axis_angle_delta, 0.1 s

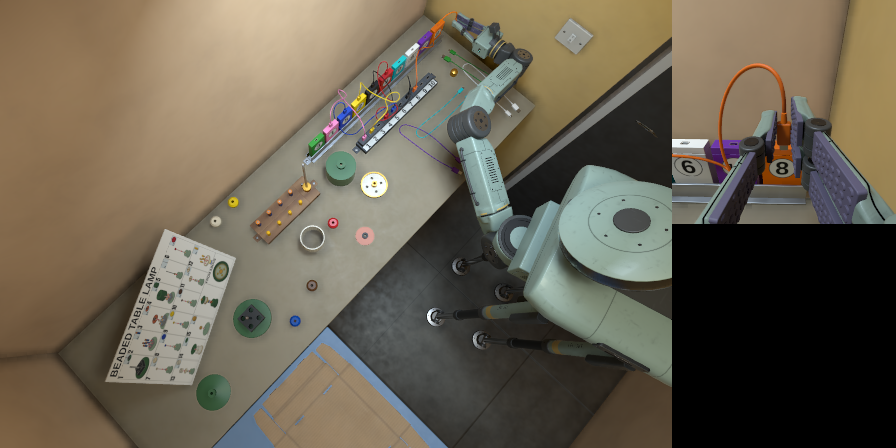R 674 -640 181, 96 -25 -10, -25 -97 1, 12. Base. Camera 563 445 1440, 10 -21 -97, -87 -49 1

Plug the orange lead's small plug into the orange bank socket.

position: 2.7 -0.6 -1.5; rotation: -0.06 -0.99 -0.12 3.5; gripper: 0.0
base: 0.0 0.0 0.0
